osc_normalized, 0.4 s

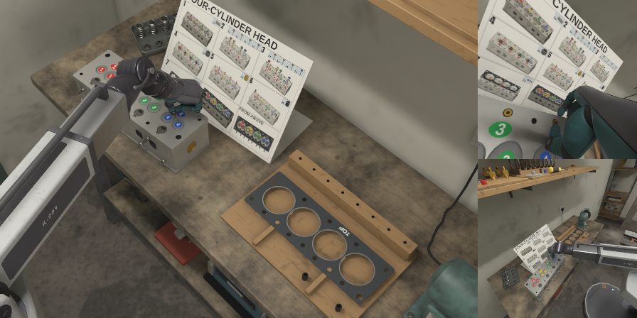R 642 370 110, 1 1 -100, 100 -9 1, 4, tips 17 31 104, 18 64 105, 6 36 85, -8 30 74, -18 31 66. Base. Camera 266 -555 1274, 29 51 -81, 87 -50 0

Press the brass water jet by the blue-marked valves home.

[-0.026, -0.007, 0.049, 0.005, 0.067, 0.000, 0.91, 0.000, 0.000, 0.000, 0.000, 0.000, 0.000, 0.002, 0.003, 0.008, 0.003, 0.000, 0.006, -0.002, 0.001, -0.001, 0.000, 0.000, 0.000]
